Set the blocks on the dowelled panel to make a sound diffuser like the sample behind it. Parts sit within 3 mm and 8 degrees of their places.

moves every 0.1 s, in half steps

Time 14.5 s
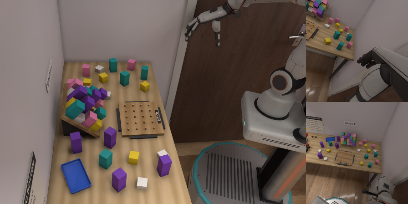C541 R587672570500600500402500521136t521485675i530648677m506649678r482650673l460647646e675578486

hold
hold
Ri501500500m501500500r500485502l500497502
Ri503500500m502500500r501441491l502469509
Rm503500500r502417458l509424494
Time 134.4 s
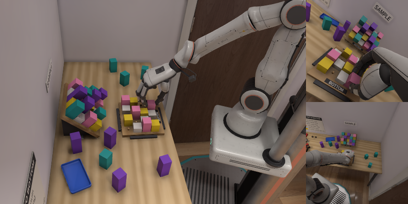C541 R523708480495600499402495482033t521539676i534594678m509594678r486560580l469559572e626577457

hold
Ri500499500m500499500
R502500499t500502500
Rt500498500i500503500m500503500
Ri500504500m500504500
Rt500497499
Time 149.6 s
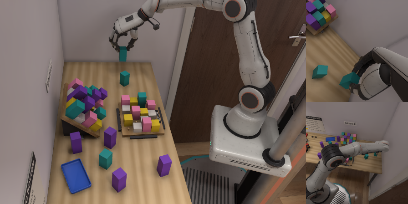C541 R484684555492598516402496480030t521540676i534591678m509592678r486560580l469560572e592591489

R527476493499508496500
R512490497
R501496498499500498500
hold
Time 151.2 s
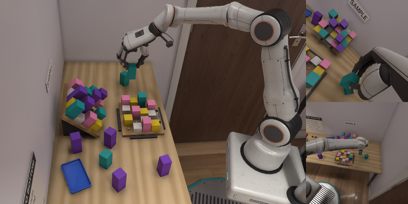C541 R498681508494599516402497483030t521540676i534591678m509592678r486560580l469560572e605589441

B475556500
B478550500
B481542500
B485534500
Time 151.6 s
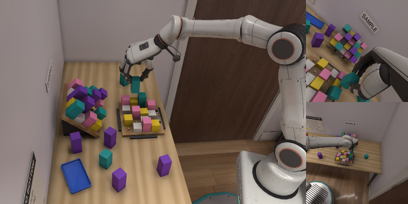C541 R503681484494599516402497483030t521540676i534591678m509592678r486560580l469560572e610589417

B489525500
B493515500
hold
hold
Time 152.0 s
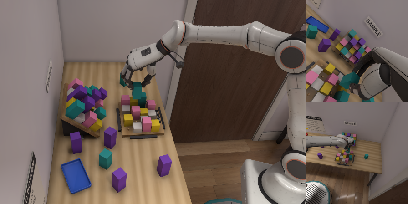C541 R504681476494599516402497483030t521540676i534591678m509592678r486560580l469560572e612589409

hold
hold
hold
R501512496501500502500
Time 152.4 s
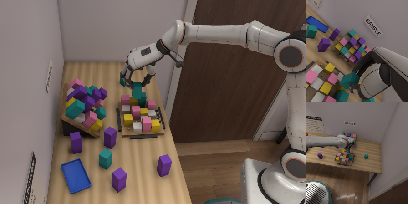C541 R504682477494599516402497483030t521540676i534591678m509592678r486560580l469560572e611589409

R498524494
R499518496
hold
hold
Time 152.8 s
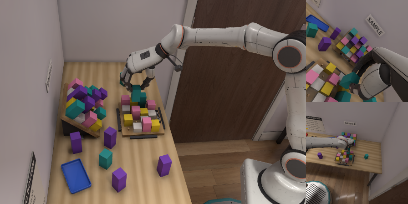C541 R504685476494599516402496483030t521540676i534591678m509592678r486560580l469560572e611589410

R506502498499500502500
R506508500
R504522501
R502536499
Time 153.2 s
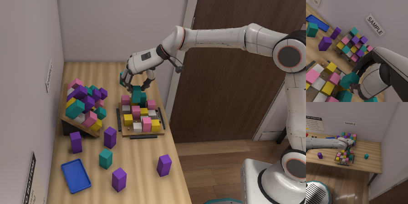C541 R504688476493599515402495483030t521540676i534591678m509592678r486560580l469560572e611590410

R501540496
R503534495
R503530497
R501532498
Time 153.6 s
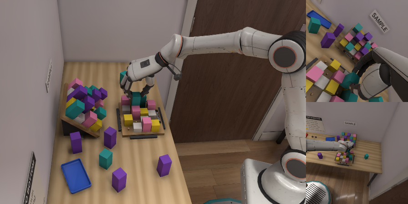C541 R504696476493599515402495483030t521540676i534591678m509592678r486560580l469560572e609591412

R499532498
R498530499t502525492i498487496m499488495r500501499
R500524500t501509498i499496499m500496499r500501500
R502518499t500499500i500501500m500501500r500499500
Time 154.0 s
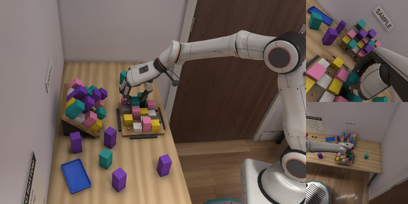C541 R504703476493599515402495483031t521540676i533592678m509592678r486561580l469560572e607593414

R501510498t500499500r500499500
hold
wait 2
Rt500502500
Rt501498500i500503500m500503500
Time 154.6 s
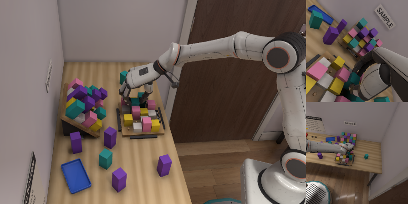C541 R504705476493599515402495483035t521537677i534593678m509593678r486560580l469560572e606593414

Rt501497500i500505500m500505500
Rt501497499
R502498499t500499500i500502500r500499502l500499502
R502494499t500498500i500502500m500503500r500499505l501496504
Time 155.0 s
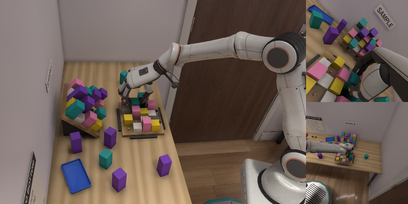C541 R504705476493599515402495483042t522535676i534598678m509598678r486559581l469559573e606594414

R502476499i500502500r500499505l500498506
R502454501i500502500r500499509l501499504
R498450515500506500500l500501505
R492458531498516499500r499499506l501499506
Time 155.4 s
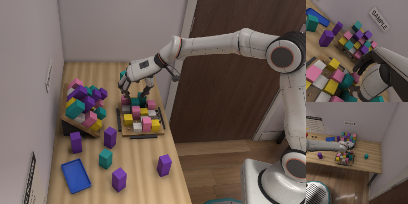C541 R503696478493599515401495486046t522533676i534600678m509600678r486558591l469557580e608592413

R486474551496526499500l501499505
R482486567494532500500r500500502l501499503
R480498573494534500500
R478502574496534501500r500500501
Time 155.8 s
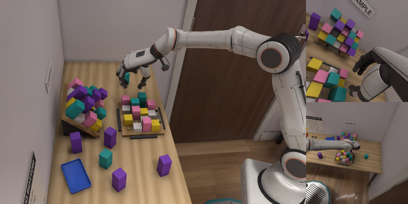C541 R499694493497599511401496511046t522533676i534600678m509600678r486557593l470556584e604596418

R478504576496536501500
R478504576496536501500
R478506576497536503500
R478506576497538503500
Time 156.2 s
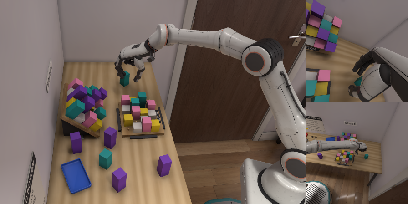C541 R494696510499600506407497538046t522533676i534600678m509600678r486557594l470556584e598605426

R480506575497536503500
R480508573499536504500
R479512571499534504500
R480514565499532504500
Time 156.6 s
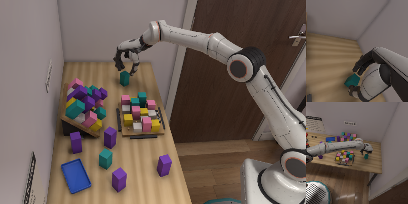C541 R489698526498600502421497561046t522533676i534600678m509600678r486557594l470556584e592618433

R486520549501524502500
R491520529501514502500
R497512513502508501500
hold
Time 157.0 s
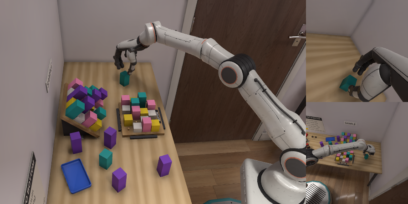C541 R488702532498600501428497569046t522533676i534600678m509600678r486557594l470556584e588628437

hold
R499498496
hold
R501500498
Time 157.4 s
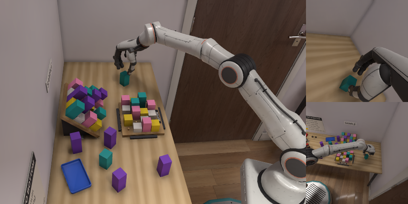C541 R488702532498600502427497569046t522533676i534600678m509600678r486557594l470556584e588627437

R502514499
R502530499
R502536499
R504530499t500502500i500497500m500497500
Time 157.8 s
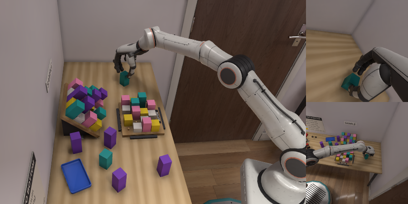C541 R488708532498600502427497569046t522533676i534600678m509600678r486557594l470556584e588629438

R504518499t500504500i500495500m500495500
R501508498i500495500m500495500
Rt499503500i500495500m500495500
Rt499503500i500495500m500495500
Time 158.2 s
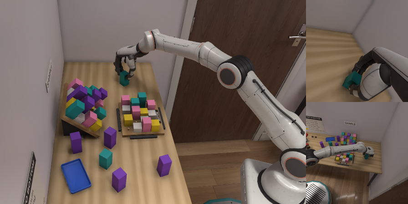C541 R488710532498600502427497569035t521537676i534593678m509594678r486557594l470556584e587630438

Rt500503500i500495500m500495500
Rt500499500i500499500m500499500
Rt501512497i499495498m500495497r500500498l500500499
Rt502525493i498490496m500490495r500500496l500500496
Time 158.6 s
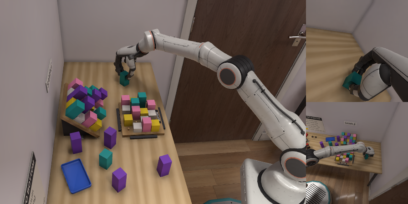C541 R488710532498600502427497569032t521538676i533591678m509591677r486557593l470556584e587630438

Rt503534489i498485495m499485494r500500496l501501496
R501494498t503532490r500500496l501501496
R501488498i498484495r500500496l501501497
R501468498r500501496l501501497
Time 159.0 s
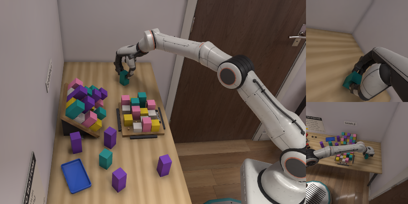C541 R488709532498600502427497569030t521540676i533591677m509591677r486557587l470557578e587629438

R503448497r500501496l500501497
R507430488500502500500
R514422476500506500500i498485496r500501496l500501497
R523428453500512500500
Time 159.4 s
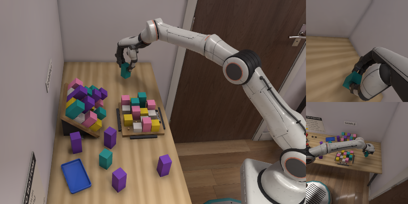C541 R490694529497600502430496571030t521540676i534591678m509591677r486558583l470558575e590622435

R535444435500516500500r500501497l500501497
R543466419499520498500r499502498
R549478409499522498500
R549488403499524498500
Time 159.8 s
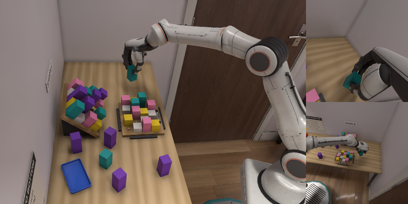C541 R499687511496600503442495581030t521540676i534591678m509591677r486560580l469559572e598602420

R552490404497524497500r500502499
R552494404497524497500
R550494406499526496500
R550494405499526496500
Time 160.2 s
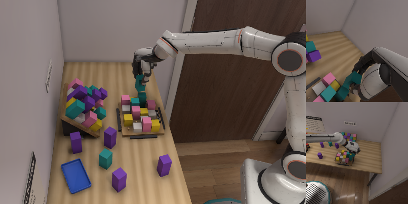C541 R509686491496600504458495591030t521540676i534591678m509591677r486561580l469559572e608589405

R552494404497524497500
R552496404497524497500
R550498406497524497500
R547508411497524497500
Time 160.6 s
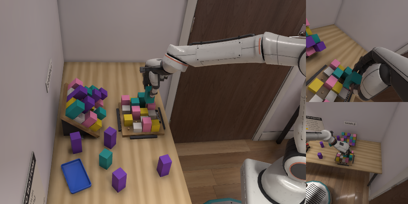C541 R520685470497600504476496597030t521540676i534591678m509591677r486561580l469559572e618582393

R542518423497520497500
R528528449497512497500
R514532476498506499500
R506524490
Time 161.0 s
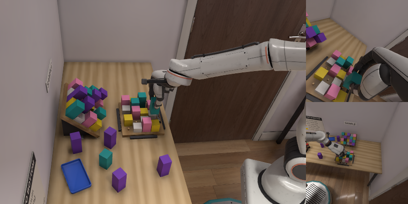C541 R525691461497600503484496599030t521540676i534591678m509591677r486561580l469559572e621581389

R501508498
R502500499499500498500
hold
hold
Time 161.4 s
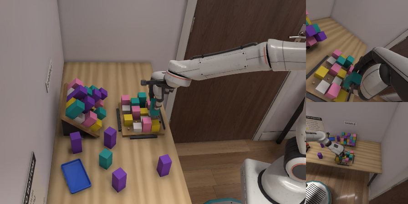C541 R525692461498600503484497599030t521540676i534591678m509591677r486561580l469559572e620581389

R504502501500498500500
R509506504499496502500
R509520502
R504534501
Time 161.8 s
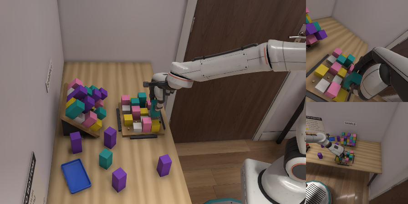C541 R526695461497600502482497598030t521540676i534591678m509591677r486561580l469559572e621581390

R502540499
R501536498
R501532498
R500530500t502526493i498487496m500489496
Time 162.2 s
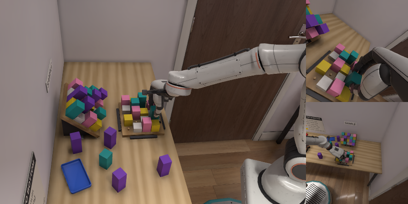C541 R526703461497600502482497598030t521540676i533591678m509591677r486561580l469559572e617582391

R500524500t501510498i499495499m500496499
R502520499t500499500i500501500m500501500
R502512499
hold
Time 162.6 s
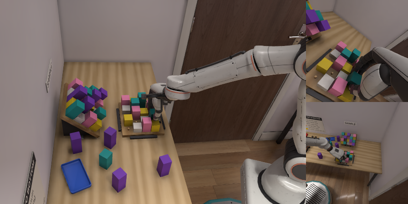C541 R526707461497600502482497598034t521537676i534592678m509592678r486561580l469559572e614583393

Ri500499500m500499500
hold
Rt500502500
hold
Rt500503499m500498499
R502500501
Rt500503499i500498499
Rt500504499m499498499
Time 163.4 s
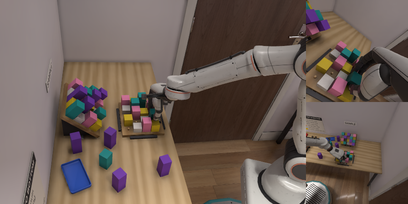C541 R526707462497600502482497598033t521537676i534592678m509592677r486561580l469559572e614583393

Rt500503500m500499500r500496514l501496512
Rt501507499i500496499m500497499r500496511l501497510
Rt500504500i500498500m500498500r500499502l500500502
Rt500500499i499500500m499500500r500505493l499504494
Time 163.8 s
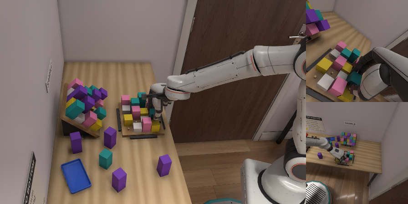C541 R526707462497600502482497598033t521537676i534591678m509592678r486558587l469557579e614583393

Rt500499500i500501500m500501500r500503491l500503492
Rt500498500i500502500m500502500
Ri500502500m500502500r500500498
Rr500500499l500500499
Ri500501500
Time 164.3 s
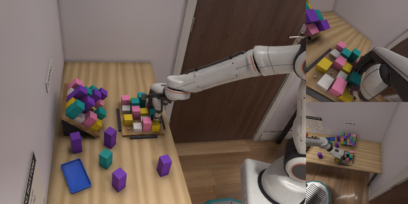C541 R526707462497600502483497598038t521535676i533594678m508594678r486561580l469559573e614583393

Ri500503500m500503500r500499502l501498503
R500488500t500497500i500506500m501506500r500496505l500499504
R500466500t500498500r500497509l500499504
R498448494500502500500r499500506l502496505
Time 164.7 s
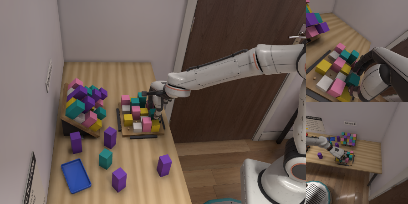C541 R526703462497600502483497598045t521533676i534599678m509600678r486557588l469558577e616583392

R492444486500504500500r500500504l502497505
R478454471500510500500r500500503l501498504
R459472446499518498500r500500503
R444488426499524498500r500500503l500500502
